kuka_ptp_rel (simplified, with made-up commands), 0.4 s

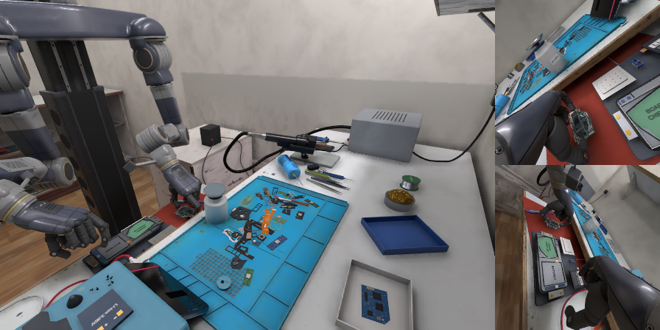R joints 20 -6 18 116 46 -94 -77, 360 -255 762, 20 1 -98, 66 74 14, 42, tips 15 7 117, 15 85 119, 7 43 74, -10 40 66, -21 39 59. L joints 20 6 -70 102 -22 -81 51, 390 1 709, -1 0 -100, -100 -3 1, 39, tips 15 -10 113, 15 -82 112, 6 -44 64, -10 -42 57, -22 -41 52. Torso joints 505. Base. Camera 881 -358 1149, -52 73 -45, 82 57 -4

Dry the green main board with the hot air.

R: PTP_REL {A1 0.00, A2 -0.04, A3 0.00, A4 -0.02, A5 0.01, A6 0.05, A7 -0.04}
R: GRIP(41.4)
L: PTP_REL {A1 -1.47, A2 4.36, A3 -0.98, A4 3.07, A5 3.20, A6 -5.60, A7 1.43}
L: GRIP(23.4)
